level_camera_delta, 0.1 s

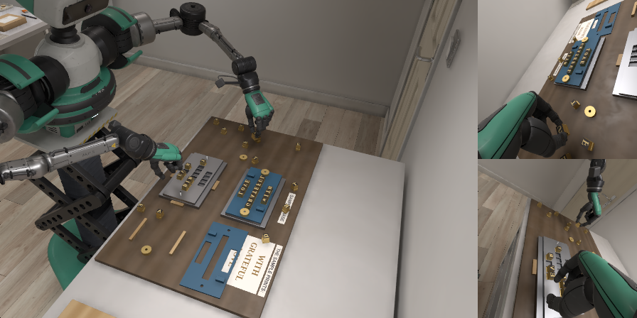R -186 752 848, 4 100 5, 74 -6 67, 11, tips 15 28 124, 15 66 125, 6 43 74, -10 40 66, -22 39 59. L 78 746 1053, 1 100 1, -53 0 85, 3, tips 15 -33 124, 16 -58 125, 7 -45 63, -10 -42 56, -22 -42 51. Base. Camera 832, 2 63 77, 100 -3 0

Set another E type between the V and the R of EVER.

R491500487500464501501t500500500i500500500m500500499r500501499l500500500 L480500478501537501497t501489497i502511496m500500500r500498499l500500500 B500500500
